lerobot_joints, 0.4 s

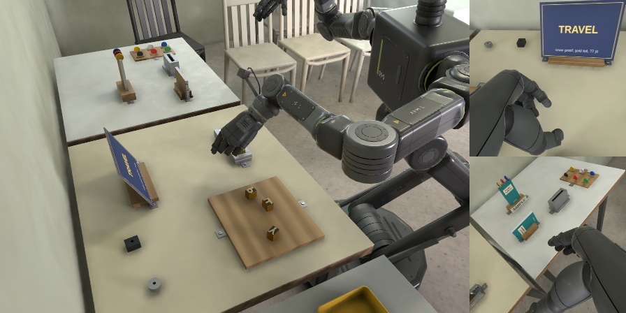R joints 12 68 49 130 -95 102 -87, 366 -381 289, 40 64 -66, 68 -69 -25, 96, tips 15 -12 123, 21 106 124, 4 106 125, -13 107 122, -28 104 102. L joints 92 30 -92 104 38 -84 132, 593 81 86, 35 -36 -87, -71 -70 0, 22, tips 16 -21 124, 16 -72 126, 7 -43 74, -10 -40 65, -22 -39 58. Torso joints 216. Base. Camera 665 871 694, -11 -77 -63, -99 14 0
{"right_j1.pos": 11.9, "right_j2.pos": 67.8, "right_j3.pos": 48.7, "right_j4.pos": 129.8, "right_j5.pos": -95.0, "right_j6.pos": 101.7, "right_j7.pos": -86.5, "right_grip.pos": 100, "right_thumb_x.pos": 15.0, "right_thumb_y.pos": -12.0, "right_thumb_z.pos": 123.1, "right_index_x.pos": 21.1, "right_index_y.pos": 105.6, "right_index_z.pos": 124.2, "right_middle_x.pos": 4.0, "right_middle_y.pos": 106.3, "right_middle_z.pos": 125.3, "right_ring_x.pos": -12.5, "right_ring_y.pos": 106.7, "right_ring_z.pos": 121.6, "right_little_x.pos": -28.2, "right_little_y.pos": 104.4, "right_little_z.pos": 102.2, "left_j1.pos": 91.8, "left_j2.pos": 30.4, "left_j3.pos": -91.7, "left_j4.pos": 103.7, "left_j5.pos": 38.5, "left_j6.pos": -83.9, "left_j7.pos": 132.4, "left_grip.pos": 23, "left_thumb_x.pos": 15.5, "left_thumb_y.pos": -21.2, "left_thumb_z.pos": 124.5, "left_index_x.pos": 15.5, "left_index_y.pos": -72.4, "left_index_z.pos": 125.9, "left_middle_x.pos": 6.6, "left_middle_y.pos": -43.2, "left_middle_z.pos": 73.6, "left_ring_x.pos": -10.1, "left_ring_y.pos": -40.5, "left_ring_z.pos": 64.9, "left_little_x.pos": -21.5, "left_little_y.pos": -39.1, "left_little_z.pos": 58.3, "t1.pos": 216.3, "forward.pos": 0.0, "left.pos": 0.0, "turn_left.pos": 0.0}

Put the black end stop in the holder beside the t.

{"right_j1.pos": 11.8, "right_j2.pos": 67.7, "right_j3.pos": 48.6, "right_j4.pos": 129.9, "right_j5.pos": -95.2, "right_j6.pos": 101.6, "right_j7.pos": -86.6, "right_grip.pos": 100, "right_thumb_x.pos": 14.9, "right_thumb_y.pos": -12.0, "right_thumb_z.pos": 123.1, "right_index_x.pos": 21.1, "right_index_y.pos": 105.6, "right_index_z.pos": 124.2, "right_middle_x.pos": 3.9, "right_middle_y.pos": 106.3, "right_middle_z.pos": 125.3, "right_ring_x.pos": -12.6, "right_ring_y.pos": 106.7, "right_ring_z.pos": 121.6, "right_little_x.pos": -28.2, "right_little_y.pos": 104.3, "right_little_z.pos": 102.2, "left_j1.pos": 90.9, "left_j2.pos": 33.6, "left_j3.pos": -90.3, "left_j4.pos": 99.3, "left_j5.pos": 37.9, "left_j6.pos": -91.8, "left_j7.pos": 140.0, "left_grip.pos": 22, "left_thumb_x.pos": 14.5, "left_thumb_y.pos": -22.2, "left_thumb_z.pos": 124.4, "left_index_x.pos": 15.5, "left_index_y.pos": -72.2, "left_index_z.pos": 125.9, "left_middle_x.pos": 6.7, "left_middle_y.pos": -43.4, "left_middle_z.pos": 74.1, "left_ring_x.pos": -10.1, "left_ring_y.pos": -40.4, "left_ring_z.pos": 65.4, "left_little_x.pos": -21.4, "left_little_y.pos": -39.4, "left_little_z.pos": 59.7, "t1.pos": 217.4, "forward.pos": 0.0, "left.pos": 0.1, "turn_left.pos": 0.0}
